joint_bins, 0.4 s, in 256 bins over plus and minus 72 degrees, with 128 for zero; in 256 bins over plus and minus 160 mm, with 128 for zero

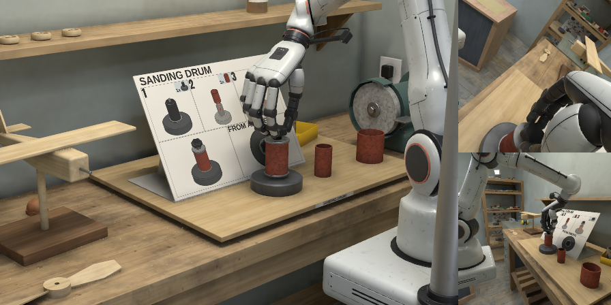R joints 20 17 95 0 105 -156, 528 -49 175, -1 1 -100, -10 99 1, 34, tips 22 40 176, 30 94 178, 6 96 177, -18 91 173, -39 94 155. Torso joints 517. Base. Camera -656 1157 660, 71 -63 -31, -66 -75 0

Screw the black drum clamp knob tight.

132 102 159 165 72 199 35 128 128 128 128 129 128 128 128 128 128 128 128 128 128 128 128 128 128 128
